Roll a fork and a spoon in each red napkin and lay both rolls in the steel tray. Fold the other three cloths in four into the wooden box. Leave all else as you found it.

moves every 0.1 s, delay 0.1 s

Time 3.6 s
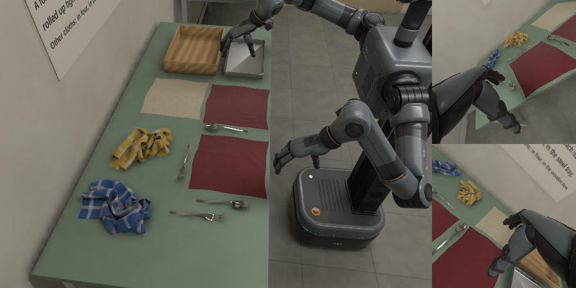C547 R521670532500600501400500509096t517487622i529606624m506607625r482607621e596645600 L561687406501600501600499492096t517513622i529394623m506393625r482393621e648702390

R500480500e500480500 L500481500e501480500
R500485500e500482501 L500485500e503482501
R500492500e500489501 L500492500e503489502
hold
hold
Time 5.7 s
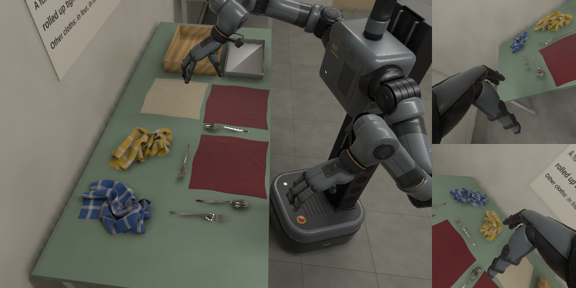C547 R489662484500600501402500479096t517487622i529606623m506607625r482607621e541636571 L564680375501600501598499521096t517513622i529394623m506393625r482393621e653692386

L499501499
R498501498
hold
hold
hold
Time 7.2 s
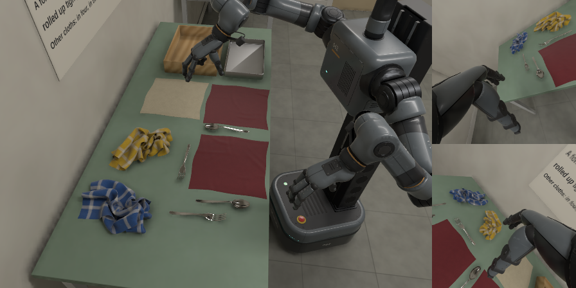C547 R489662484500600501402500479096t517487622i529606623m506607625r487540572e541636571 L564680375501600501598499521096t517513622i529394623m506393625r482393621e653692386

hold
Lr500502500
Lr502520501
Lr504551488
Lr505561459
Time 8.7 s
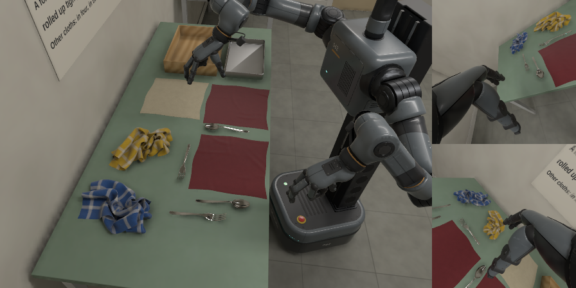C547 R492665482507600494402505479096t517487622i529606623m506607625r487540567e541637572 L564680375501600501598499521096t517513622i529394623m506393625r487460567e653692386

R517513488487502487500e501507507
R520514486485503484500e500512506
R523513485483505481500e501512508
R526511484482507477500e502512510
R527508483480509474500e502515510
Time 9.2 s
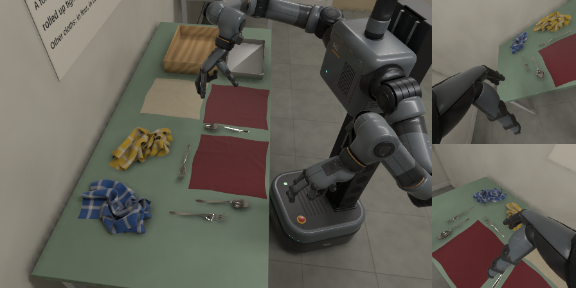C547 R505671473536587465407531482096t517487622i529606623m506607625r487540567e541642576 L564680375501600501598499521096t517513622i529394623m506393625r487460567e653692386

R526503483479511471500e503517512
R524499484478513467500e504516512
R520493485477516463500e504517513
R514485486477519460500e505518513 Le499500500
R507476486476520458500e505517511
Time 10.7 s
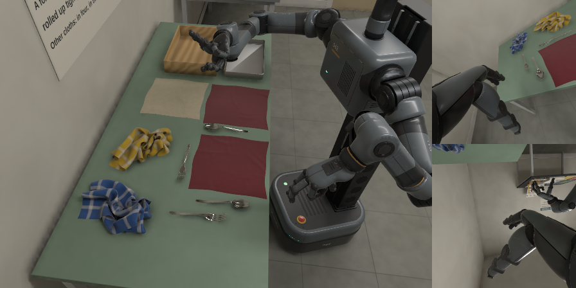C547 R482632467425458450541530414096t517487622i529606623m506607625r487540567e548668587 L564680375501600501598499521096t517513622i529394623m506393625r487460567e653692386

R476555521489515442500e507520502
R490564518493513443500e507517502
R503568517496512445500e507515503
R514569516499510448500e507512504
R521568517502510451500e507511504
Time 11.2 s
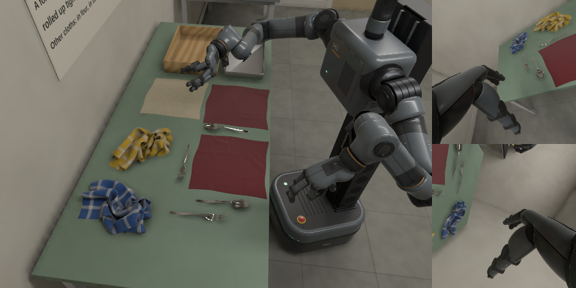C547 R478669478415545472523483404096t517487622i529606623m506607625r487540567e552677589 L564680375501600501598499521096t517513622i529394623m506393625r487460567e653692386

R526564519504509455500e507509505
R530559520506508459500e507508505
R531552521507507463500e507506505
R531544520507506467500e506505505
R529537519507506471500e505504504
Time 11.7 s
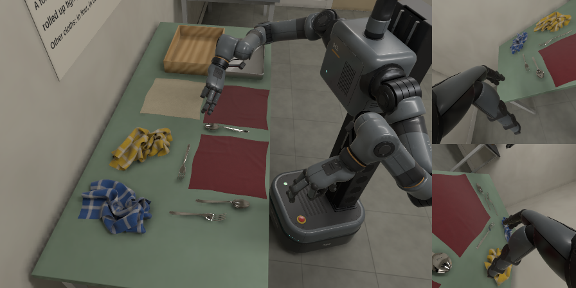C547 R494699489461591487497485401096t517487622i529606623m506607625r487540567e556681592 L564680375501600501598499521096t517513622i529394623m506393625r487460567e653692386

R526529517507504476500e504503503
R522521514506503481500e503502503
R518515510504502485500e502502502
R512510507503502490500e502502501
R506505504502501495500
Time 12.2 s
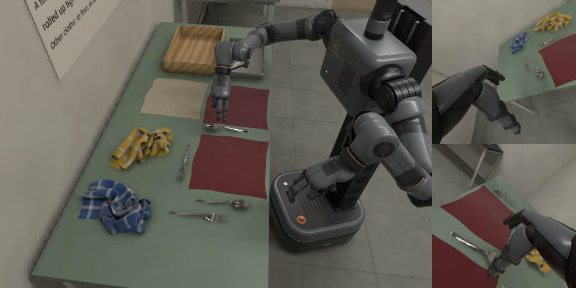C547 R508713497498600499487499401096t517487622i529606623m506607625r487540567e558683594 L564680375501600501598499521096t517513622i529394623m506393625r487460567e653692386

R502501501501500498500
hold
R500500500
hold
Rt500503501i500497501m500497500 L499500501500501500500t500497501i500503501m500503500
R500501501t500509502i499492501m500491500 L496502503500504500500t500491502i499508501m500509500
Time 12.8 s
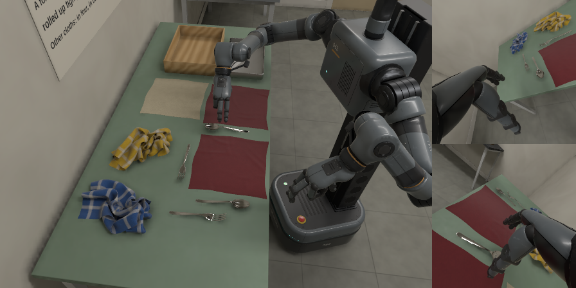C547 R509713498500600500487500401096t517487622i529606624m506607625r487540567e558683594 L564680375501600501598499521096t517513622i529394624m506393625r487460567e653692386

R500502500t500512502i499489501m500488500 L491505505500508500500t500488502i499511501m500512500
R500503500t500510501i499488500m500488500 L486507507500513500500t500490501i499512500m500512500
R500504500t500511500i499489500m500488500 L482509509500516500500t500489500i499511500m500512500
R500505500t500509500i499489500m500488500 L481510510500517500500t500491500i499511500m500512500
R500505500t500509499i499488500m500488500 L481510510500517501500t500491500i499511500m500512500
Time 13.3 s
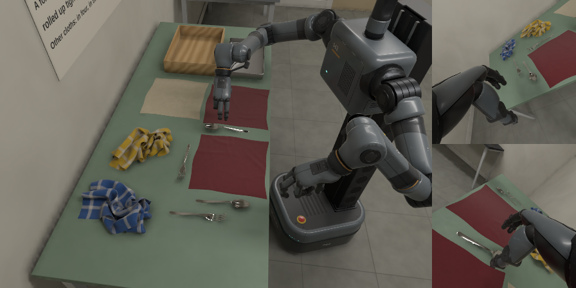C547 R509715498500600500487500401068t517504624i527588625m506589625r487540567e559684594 L558684379501600501600499500068t517496624i527412625m506411625r487460567e650692385

R500504500t500510500i499489500m500488500 L481510510500517501500t500490500i499511500m500512500
R500504500t500510500i499488500m500488500 L481510510500517500500t500491500i499512500m500512500
R500504500t500510500i499489500m500488500 L480510510500518500500t500491500i499512500m500512500
R500505500t500509500i499494500m500495500 L480509510500518501500t500491500i499506500m500505500
R500505500t500509500i500496500m500496500 L481509510500517501500t500490500i500504500m500504500
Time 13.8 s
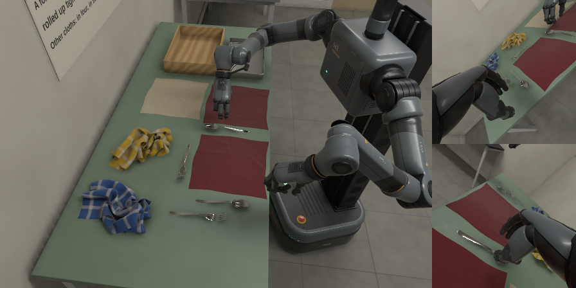C547 R509717498500600500487500401035t517518624i526570625m506570625r487540567e559684594 L547689384501600500594499467036t517483624i526430625m506430625r487460567e642690383

R500504500t500507499i500494499m500495499r500500499 L481510510500517500500t500496499i500504499m500504499
R500504500t500501500i500499500m500498500 L481510510500517500500t501486496i499509498m500509497r500500497
R500504500t500503499i500499499m500499499 L481510510500517501500t500496499i500502500m500501500r500500499
R500504500t500501500i500502500m500501500 L481510511500517501500t501489498i500504499m500503499r500500499
R500504500 L481510511500517500500t499504502i500495501m500496502r500500502
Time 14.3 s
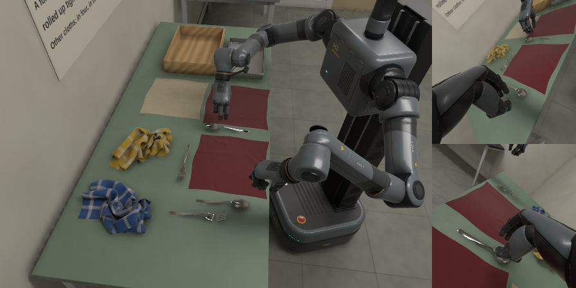C547 R509720498500600500487500401023t517526623i525566624m506566624r487540566e560685594 L535695390501600500577499436016t518469622i525437624m506436624r487460565e629688382

R500505500 L481509510500517500500m500497501
R500505500 L481509510500517501500r500500501
R500504500 L481510510500517501500i500499500
R501504500 L481510510500518500500t500501500
R500504500 L481510510500518500500
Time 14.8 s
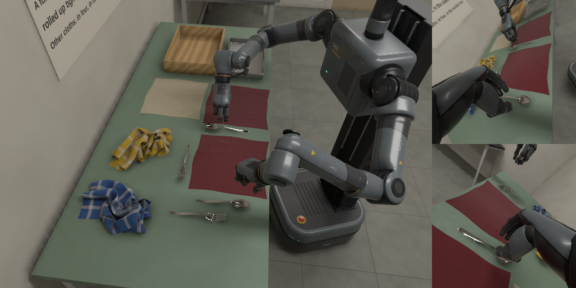C547 R509722498500600500487500401024t517526623i525567624m506567624r487540566e560686594 L525701396501600500551500414023t517473624i525433625m506433625r487460567e615686384

R500505500 L480510510500517500500
R500505500 L480510510500517500500
R500504501 L481509510500517501500
R500504501 L482510510500517501500
R500505500 L483512509500516500500
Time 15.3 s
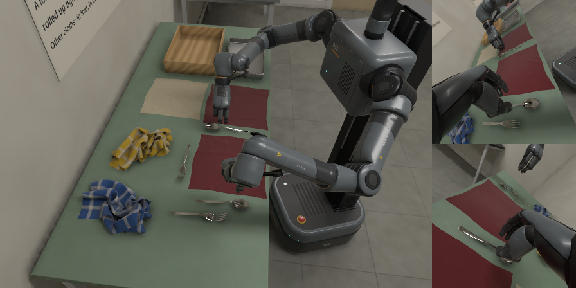C547 R509725498500600500487500401024t517526623i525567624m506567624r487540566e561687594 L514706401500600500520500402024t517473624i525433625m506433625r487460567e599682390

R500505500 L486515507500513500500
R500506500 L489519505499510501500
R501506500 L493522503499508501500
R501506500 L495524502500507500500
R500506500 L496525501500506500500
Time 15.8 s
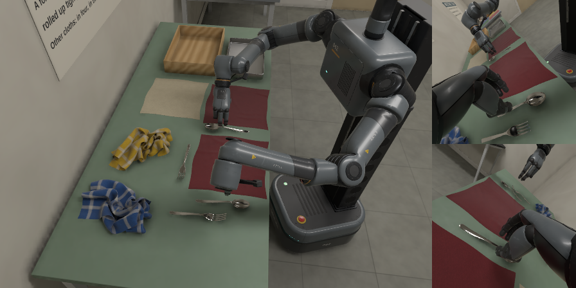C547 R509728498500600500487500401024t517526623i525567624m506567624r487540566e561688593 L509717404500600500501500400024t517473624i525433625m506433625r487460567e590681396

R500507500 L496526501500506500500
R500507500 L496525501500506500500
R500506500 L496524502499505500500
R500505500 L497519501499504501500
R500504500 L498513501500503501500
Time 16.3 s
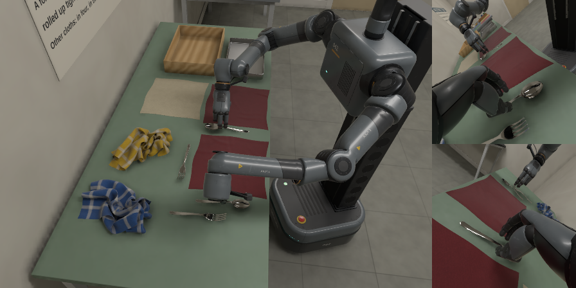C547 R509731498500600500487500401024t517526623i525567624m506567624r487540566e562690593 L507730405500600500491500400024t517473624i525433625m506433625r487460567e585682401

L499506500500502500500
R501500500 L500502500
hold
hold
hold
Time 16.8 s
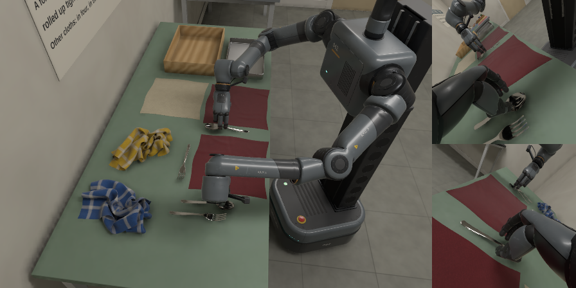C547 R509732498500600500487500401024t517526623i525567624m506567624r487540566e562690593 L507732405500600500489500401024t517473624i525433625m506433625r487460567e584682402

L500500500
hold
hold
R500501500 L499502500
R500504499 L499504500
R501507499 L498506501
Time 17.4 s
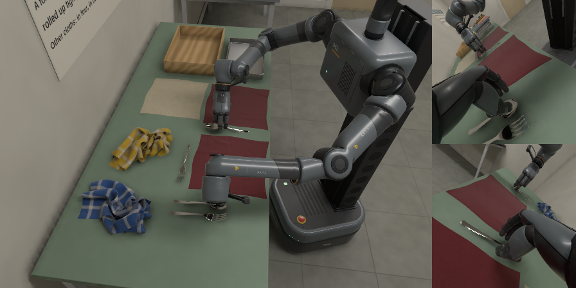C547 R509732498500600500487500401024t517526623i525567624m506567624r487540566e562690593 L506733405500600500489500401024t517473624i525433625m506433625r487460567e584682402

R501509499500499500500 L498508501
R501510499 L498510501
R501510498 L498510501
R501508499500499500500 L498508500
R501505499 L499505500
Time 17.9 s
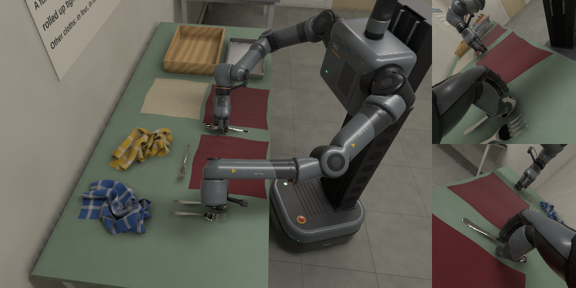C547 R509737497500600500488500401024t517526623i525567624m506567624r487540566e563692592 L505737405500600500489500401024t517473624i525433625m506433625r487460567e582682405

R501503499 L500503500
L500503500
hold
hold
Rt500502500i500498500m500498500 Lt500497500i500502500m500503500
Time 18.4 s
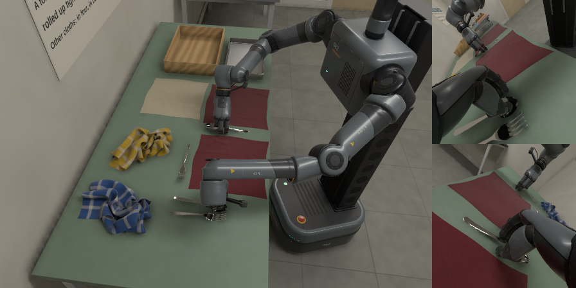C547 R509738497500600500488500401024t517526623i525567624m506567624r487540566e563692592 L505738405500600500489500401024t517473624i525433625m506433625r487460567e582681405

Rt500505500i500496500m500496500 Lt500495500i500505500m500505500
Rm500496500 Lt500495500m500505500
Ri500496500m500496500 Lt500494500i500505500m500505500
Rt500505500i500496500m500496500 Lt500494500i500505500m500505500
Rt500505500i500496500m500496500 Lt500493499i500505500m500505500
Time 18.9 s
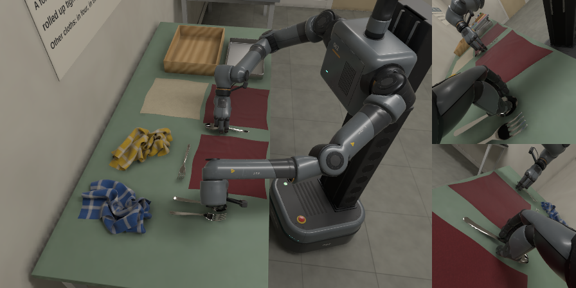C547 R509738497500600501488500401017t516528624i525562624m506562624r487540566e563692592 L505737405500600499489499401014t517470624i525439625m506440625r487460567e582681405

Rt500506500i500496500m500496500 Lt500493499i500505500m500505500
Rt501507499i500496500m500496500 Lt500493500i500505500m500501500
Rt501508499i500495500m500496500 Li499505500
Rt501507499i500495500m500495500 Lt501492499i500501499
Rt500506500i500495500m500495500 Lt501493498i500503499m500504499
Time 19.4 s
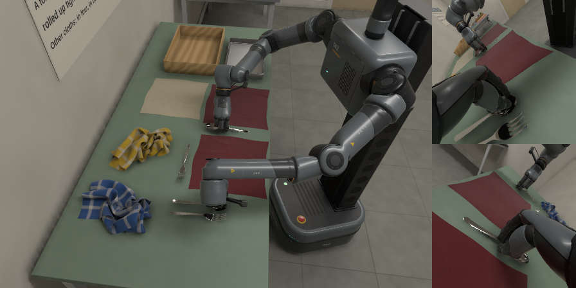C547 R509738497500600501488500401004t517535624i524556625m506555624r487540566e563692592 L505737405500600499489499401006t516466625i524444626m506442625r487460567e582681405

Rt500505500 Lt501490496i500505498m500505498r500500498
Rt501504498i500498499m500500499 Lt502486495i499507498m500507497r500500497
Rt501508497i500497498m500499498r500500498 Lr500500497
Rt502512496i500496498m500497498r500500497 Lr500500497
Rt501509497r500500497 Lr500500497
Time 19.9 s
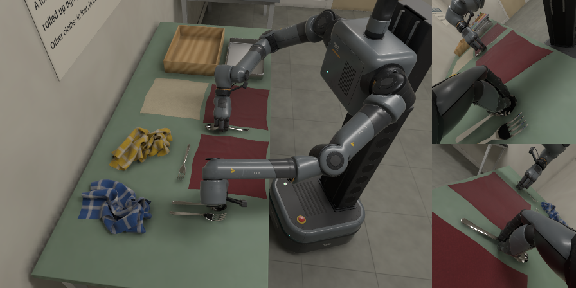C547 R509738497500600500488500401000t517539623i524552624m506552623r487540565e563692592 L505737405500600499489499401002t516464624i524446625m506445624r487460564e582681405

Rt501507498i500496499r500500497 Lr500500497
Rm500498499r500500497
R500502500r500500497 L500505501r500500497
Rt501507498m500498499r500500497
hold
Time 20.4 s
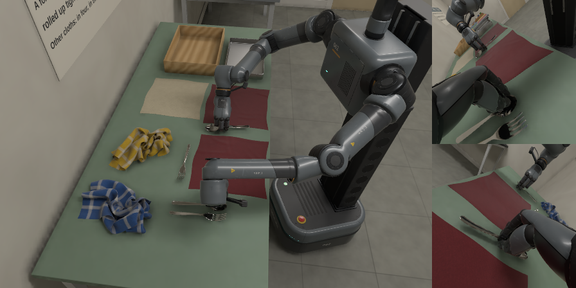C547 R510738497500600500488500401000t517541622i524552624m506551623r487540560e563692592 L505737405500600499489499401001t516463624i524446625m506445624r487460559e582681405

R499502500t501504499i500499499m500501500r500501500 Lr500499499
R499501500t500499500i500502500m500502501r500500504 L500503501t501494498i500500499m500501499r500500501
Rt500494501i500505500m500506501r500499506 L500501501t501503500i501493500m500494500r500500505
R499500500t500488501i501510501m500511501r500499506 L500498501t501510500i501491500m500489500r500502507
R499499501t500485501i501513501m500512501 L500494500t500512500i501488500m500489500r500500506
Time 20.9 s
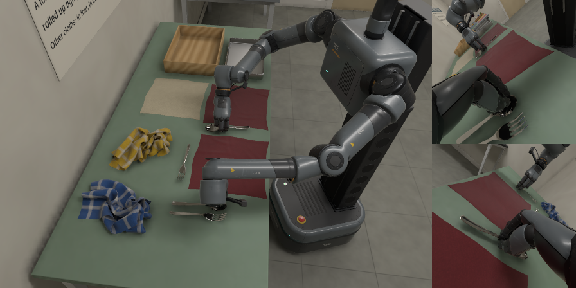C547 R509738497500600500488500401000t517540623i524554624m506553624r487540563e563692592 L505737405500600499489499401003t516462623i524444624m506443624r487459560e582681405

R499498500t500485500i501512500 L501492499t500509500i501492500m500494500r500500504
R499498500t500490500i501508500 L501491501t500504500
R499497499t500500501i500501500 L501491502t500501500i500499500
R499497500t500504500i500498500 L501491503
R499498500t500505500i500497500 L501492503
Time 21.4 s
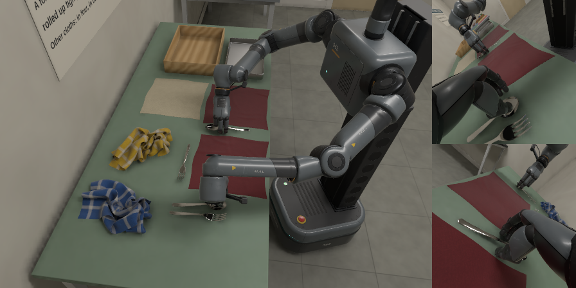C547 R509737497500600500488500401025t517525624i525568625m506565625r487540566e562691592 L505733406500600500489500401025t517474623i525433624m506433624r487460567e583681403

R499499500 L500494502
hold
hold
hold
R502500501
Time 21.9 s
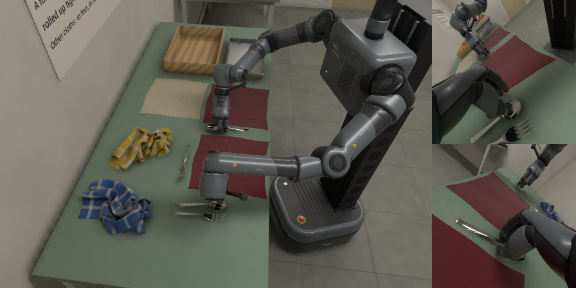C547 R508736497500600500488500401020t517528624i525565625m506565625r487540566e562691592 L505731406500600500489500401025t517474623i525433624m506433624r487460567e583681403

R504499501 B503500500
R506499502 B506500500
R508501502 B509500500
R510502502 B512500500
R512501503 B514500500
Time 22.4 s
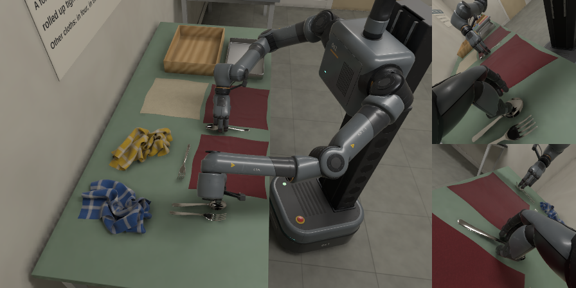C547 R509736497500600500488500401020t517528624i525565625m506565625r487540566e562691593 L503731406500600500489500401025t517474623i525433624m506433624r487460567e581681403

R513500503 B514500501
R514500502 L501500500 B513500501
R513500502 B513500501
R512499502 L501499499 B512500501
R509500502 B509500501
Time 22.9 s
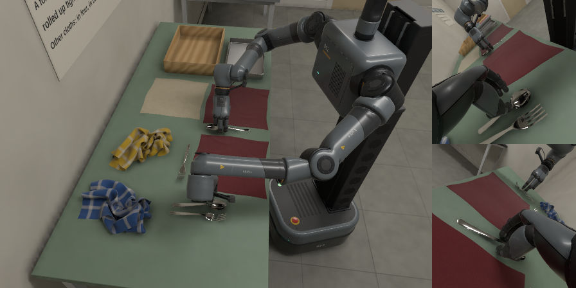C547 R508736497500600500488500401020t517528624i525565625m506565625r487540566e557692596 L495731404500600500489500401025t517474623i525433624m506433624r487460567e573681401

R505500501 L500500500 B506500500
R503500501 L501499501
hold
L500500501
R501499501
